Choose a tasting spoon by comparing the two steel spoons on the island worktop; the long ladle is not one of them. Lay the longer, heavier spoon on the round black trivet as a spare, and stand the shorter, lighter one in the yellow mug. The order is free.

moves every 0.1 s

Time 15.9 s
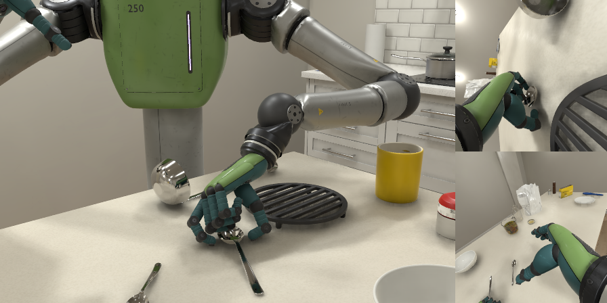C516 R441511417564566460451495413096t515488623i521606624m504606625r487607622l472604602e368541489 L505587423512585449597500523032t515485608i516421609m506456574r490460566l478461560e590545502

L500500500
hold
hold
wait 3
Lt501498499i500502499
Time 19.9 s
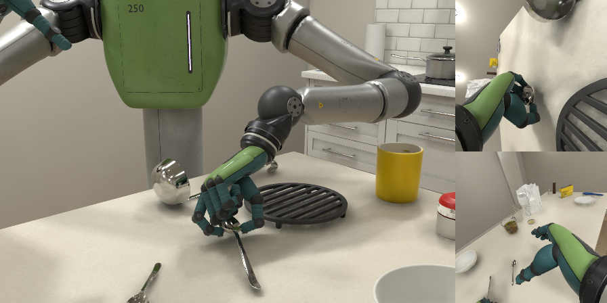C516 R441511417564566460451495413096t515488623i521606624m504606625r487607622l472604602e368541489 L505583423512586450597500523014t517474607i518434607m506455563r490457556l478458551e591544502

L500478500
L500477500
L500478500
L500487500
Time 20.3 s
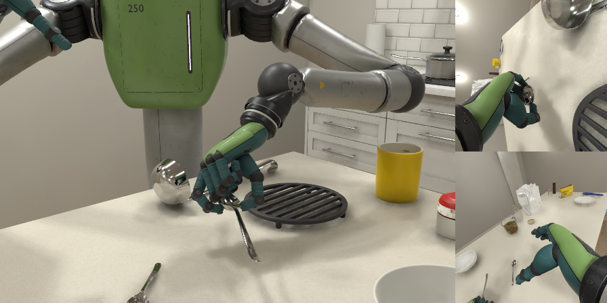C516 R441511417564566460451495413096t515488623i521606624m504606625r487607622l472604602e368541489 L505574423512586450597500523014t517474607i518434607m506455563r490457556l478458551e591541500

hold
L500500500
hold
L500498501
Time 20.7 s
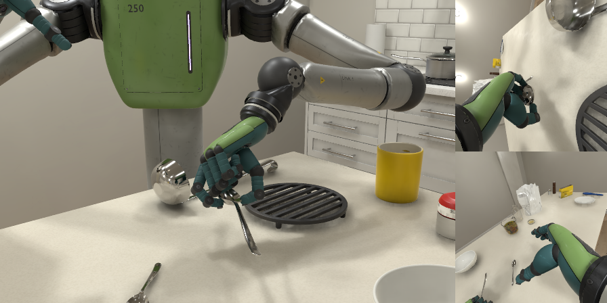C516 R441511417564566460451495413096t515488623i521606624m504606625r487607622l472604602e368541489 L505572423512586450597500523014t517474607i518434607m506455563r490457556l478458551e591540499

L504490506500501500500
L509483513500502500500
L517485526500505500500
L525492537500507500500
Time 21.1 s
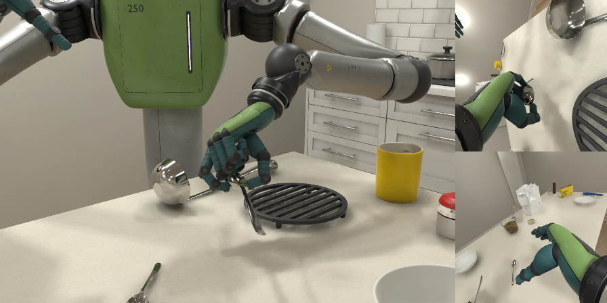C516 R441511417564566460451495413096t515488623i521606624m504606625r487607622l472604602e368541489 L509567429510585449598500519014t517474607i518434607m506455563r490457556l478458551e597535504

L529497543500507500500
L529499544500507500500
L529500543501507500500
L529501542501507500500
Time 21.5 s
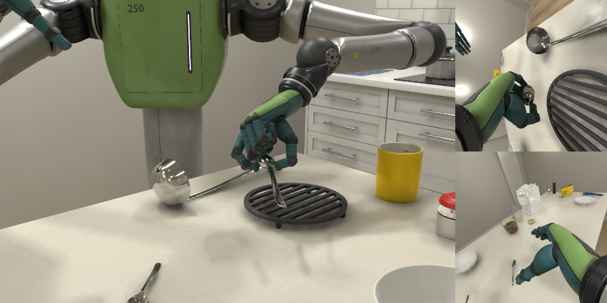C516 R441511417564566460451495413096t515488623i521606624m504606625r487607622l472604602e368541489 L522566448505585448600500509014t517474607i518434607m506455563r490457556l478458551e610518525

L527502540501507500500
L526504539501507500500
L522509533500506501500
L518514526500504500500
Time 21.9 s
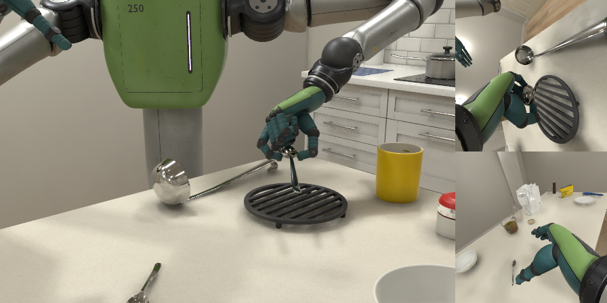C516 R441511417564566460451495413096t515488623i521606624m504606625r487607622l472604602e368541489 L533568465499585448600500499014t517474607i518434607m506455563r490457556l478458551e613494542

L511517514501502500500
L504518504
L501512500
hold
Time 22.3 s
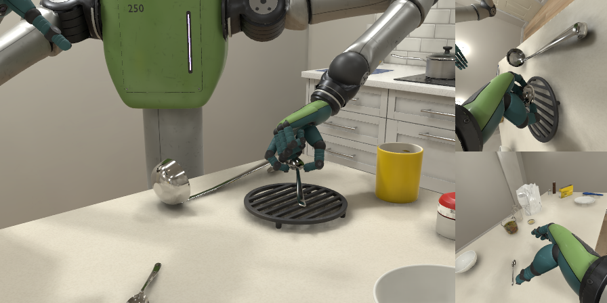C516 R441511417564566460451495413096t515488623i521606624m504606625r487607622l472604602e368541489 L535575469498586449600500497014t517474607i518434607m506455563r490457556l478458551e613492543

hold
L500500500
hold
L499502500
L499504500
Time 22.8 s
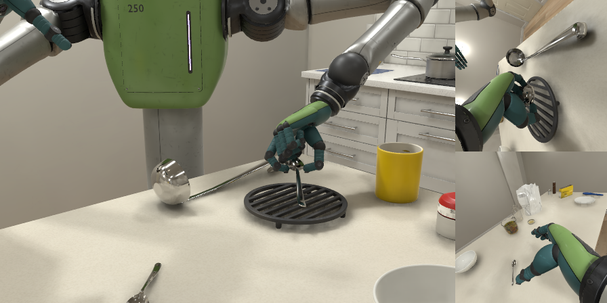C516 R441511417564566460451495413096t515488623i521606624m504606625r487607622l472604602e368541489 L535575469498586449600500497014t517474607i518434607m506455563r490457556l478458551e613493542

L500505500
L500505500499500499500
L500506499
L499506500500500500500
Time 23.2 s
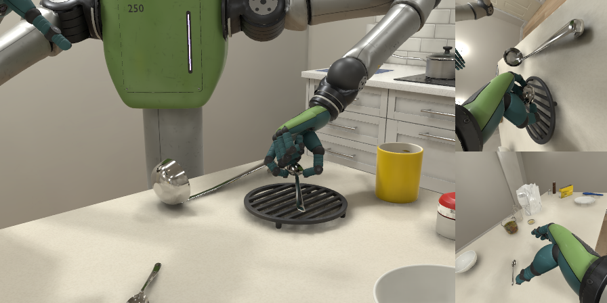C516 R441511417564566460451495413096t515488623i521606624m504606625r487607622l472604602e368541489 L535578469499585448600499497014t517474607i518434607m506455563r490457556l478458551e613494541

L500505500
L500505500
L500505500
L500505500
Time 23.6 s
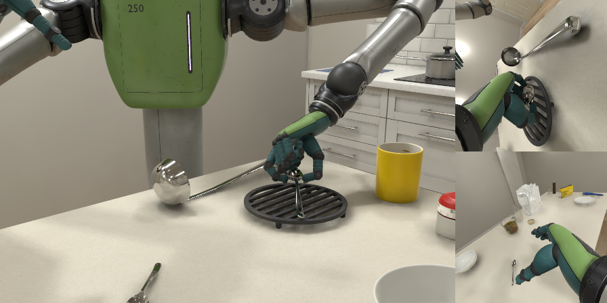C516 R441511417564566460451495413096t515488623i521606624m504606625r487607622l472604602e368541489 L535580469499586448600500497014t517474607i518434607m506455563r490457556l478458551e613496540

L500505500
L500505500
L500506500
L500506500
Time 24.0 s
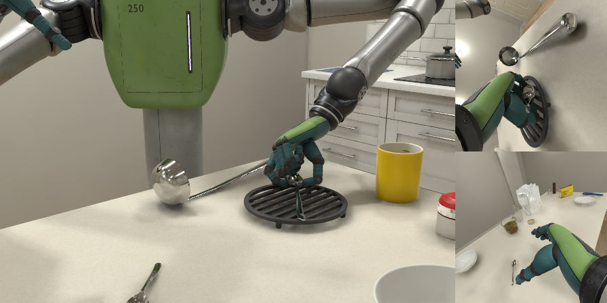C516 R441511417564566460451495413096t515488623i521606624m504606625r487607622l472604602e368541489 L535582469499586448600500497014t517474607i518434607m506455563r490457556l478458551e613497540

L500505500
L500500500
hold
hold
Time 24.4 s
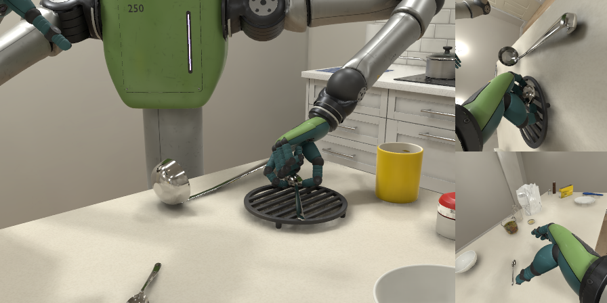C516 R441511417564566460451495413096t515488623i521606624m504606625r487607622l472604602e368541489 L535582469499586448600500497014t517474607i518434607m506455563r490457556l478458551e613497540

L501500500
hold
hold
Lt500497498i500503499
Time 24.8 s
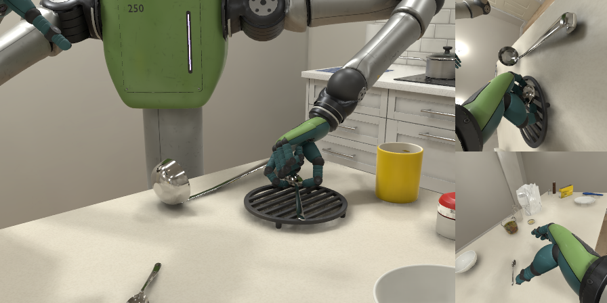C516 R441511417564566460451495413096t515488623i521606624m504606625r487607622l472604602e368541489 L535582469499586448600500497014t517474607i518434607m506455563r490457556l478458551e613497540

Lt500499500i500501500
Lt500501500i500499500
Lt500502500i500499500
Lt500503500i500498499
Lt500503501i500497500
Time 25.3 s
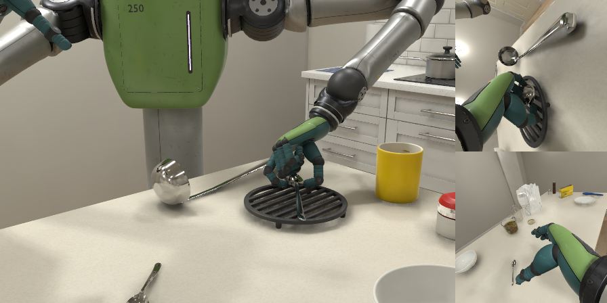C516 R441511417564566460451495413096t515488623i521606624m504606625r487607622l472604602e368541489 L535582469499586448600500497017t517476607i518432607m506455563r490457556l478458551e613497540

Lt499508501i499491500m500500502r500502502l500501501
Lt497511502i498489502m500501506r500501504l500500503
Lt496511501r501503505l500501504
Lt498509501i499496501m500500506r500501506l501503504
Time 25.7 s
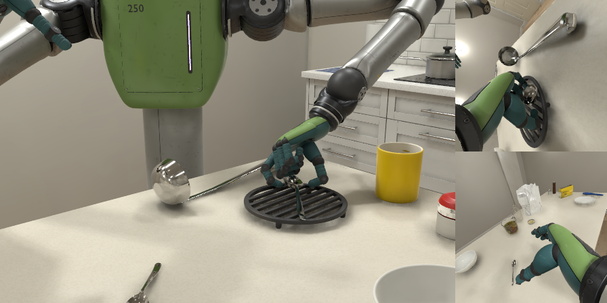C516 R441511417564566460451495413096t515488623i521606624m504606625r487607622l472604602e368541489 L535582469499586448600500497032t514486608i516422608m506456568r490459560l478459554e613497540

Lt500503500m500500506l501502505
Lt502498500m500501505r500499503
Lt502496500r500500502
Lt502496500i500498501r500500502l500500501
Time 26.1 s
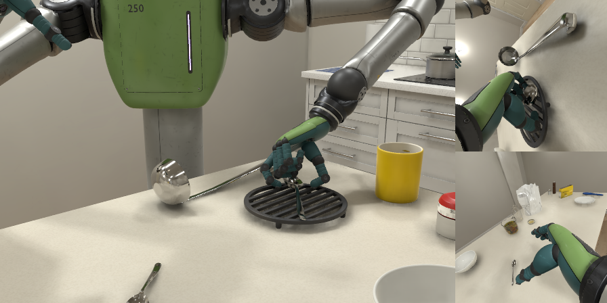C516 R441511417564566460451495413096t515488623i521606624m504606625r487607622l472604602e368541489 L535582469499586448600500497033t515487608i516421608m506457574r490460565l478461559e613497540

hold
Lt501498500
Lt501499500
hold
L500495500
L500482500
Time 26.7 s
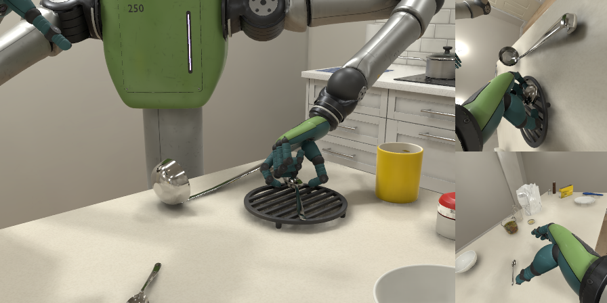C516 R441511417564566460451495413096t515488623i521606624m504606625r487607622l472604602e368541489 L535582469499586448600500497031t516485608i516420609m506457574r490460566l478461559e613497540

L497468497t500501500i500501500
L492461491502500500500
L485460482505501500500
L477465473507501500500
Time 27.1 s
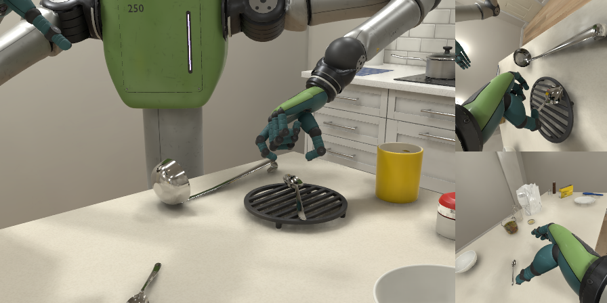C516 R441511417564566460451495413096t515488623i521606624m504606625r487607622l472604602e368541489 L531566465498587451600500496032t516486608i516420609m506457574r490460566l478461559e613496540

L473472467507501500500
L470476462508500499500
L469480461509500499500e473559434
L469484461509501499500
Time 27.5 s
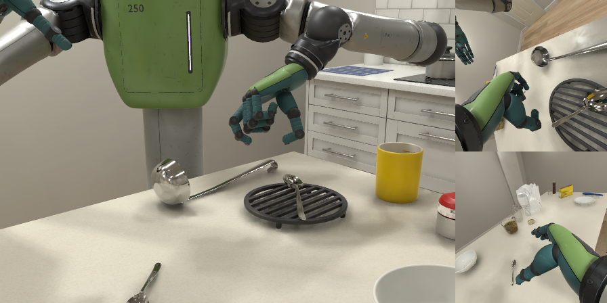C516 R441511417564566460451495413096t515488623i521606624m504606625r487607622l472604602e368541489 L519555449498593463600500495032t516486608i516420609m506457574r490460566l478461559e607523517

L468489461509501499500
L466495461509501499500
L466501461509501499500
L466506460508501500500
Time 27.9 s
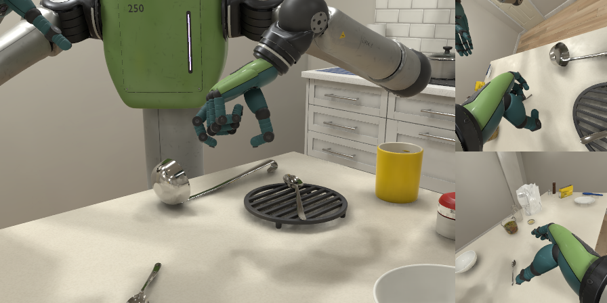C516 R441511417564566460451495413096t515488623i521606624m504606625r487607622l472604602e368541489 L506552435499597475600499493032t516486608i516420609m506457574r490460566l478461559e588533490

L468511461508500500500
L469516462508500499500
L470521463508501499500
L472522466507501500500
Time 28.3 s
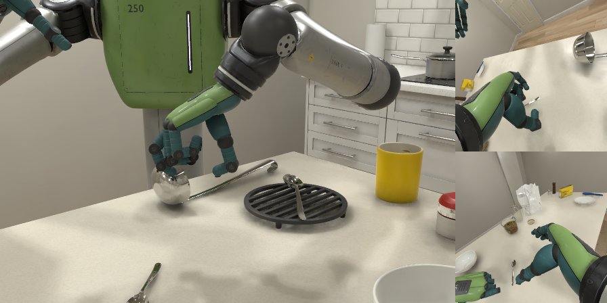C516 R441511417564566460451495413096t515488623i521606624m504606625r487607622l472604602e368541489 L490559416500600490600499492032t516486608i516420609m506457574r490460566l478461559e568535475

L475523469506500500500
L477526472505500500500
L483527477504500500500
L489530485
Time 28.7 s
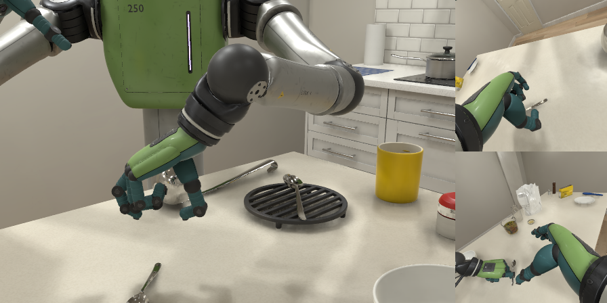C516 R441511417564566460451495413096t515488623i521606624m504606625r487607622l472604602e368541489 L480570405500600500600500491032t516486608i516420609m506457574r490460566l478461559e550535467

L495529493500500500500
L499525498e496506501
L501518499
L501508499
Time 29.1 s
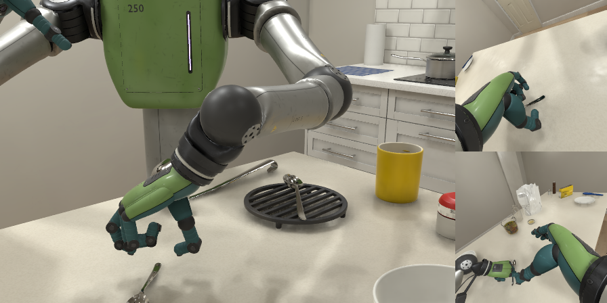C516 R441511417564566460451495413096t515488623i521606624m504606625r487607622l472604602e368541489 L479580403500600500600500491032t516486608i516420609m506457574r490460566l478461559e547537467

L500502500500500500500
hold
hold
L500501500t500495498i500505498
L500503501500501500500t501489498i501510498
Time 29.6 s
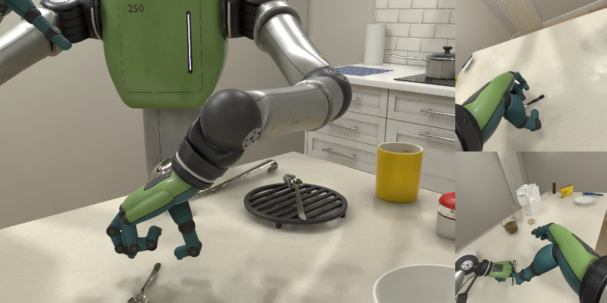C516 R441511417564566460451495413096t515488623i521606624m504606625r487607622l472604602e368541489 L479581403500600500600500491030t516485608i516422609m506457574r490460566l478461559e547538467

L499505501500502500500t500493500i500503500
L499505501t500497499i500503499m500500499r500500499
L499506501500501500500i500504500m500500501r500500501
L500506501500501500500t501500499m500500501r500500501
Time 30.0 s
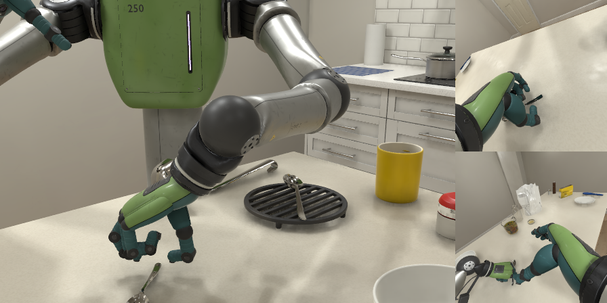C516 R441511417564566460451495413096t515488623i521606624m504606625r487607622l472604602e368541489 L478583403500600500599500489020t516478606i517428608m506457574r490460566l478461559e546539468

L500506501500501500500t501499500i501504500
L500505500t501496500
L500506500500501500500t500498500i501502499m500500499r500500499l501500500
L500506500t499500500i500501500m500499500
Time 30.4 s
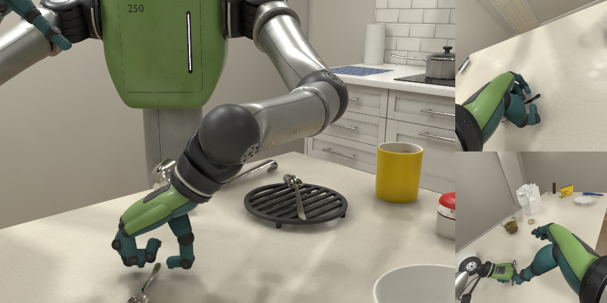C516 R441511417564566460451495413096t515488623i521606624m504606625r487607622l472604602e368541489 L478586403500600500599500487015t517475606i518432608m506457574r490460566l478461559e545539468

L500505500t500501500i500501500
L500505500t500498499i500503499m500500499r500500499l500500499
L500506500t501500500i499500500m500501500r500500501l500500501
L500506500t500499500r500500501l500500501
